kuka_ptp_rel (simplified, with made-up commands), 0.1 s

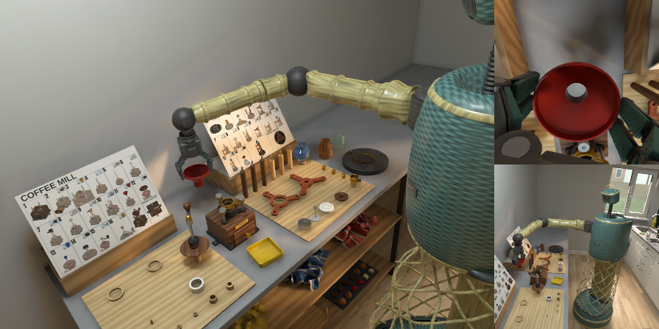R joints 91 50 85 78 -88 -87 99, 871 -403 208, -1 0 -100, -95 -33 1, 102. Torso joints 714. Base. Camera 585 813 968, 6 -85 -52, -99 0 -11

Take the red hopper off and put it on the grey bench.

PTP_REL {A1 -2.26, A2 -0.21, A3 -0.05, A4 -0.53, A5 -0.73, A6 2.29, A7 3.87}
GRIP(97.6)
SET_torso({t1 5.9})
